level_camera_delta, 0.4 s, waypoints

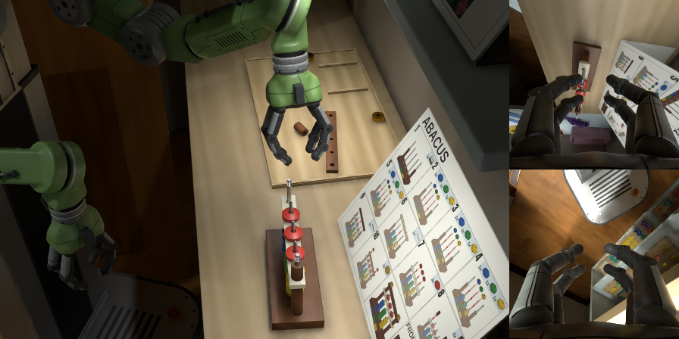R -338 940 800, 0 100 0, 69 0 72, 30, tips 18 -23 146, 18 23 147, -18 23 147, -18 -23 147. L 49 774 921, 7 95 -32, 98 0 22, 34, tips 18 25 147, 18 -25 146, -18 -25 146, -18 25 147. Base. Camera 982, -2 66 75, 100 4 0

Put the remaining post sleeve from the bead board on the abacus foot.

R500500500500500500501t500499500i500501500m500501500r500499500 L507535653475483493501t500499500i500500500m500501501r500500500 B500500500
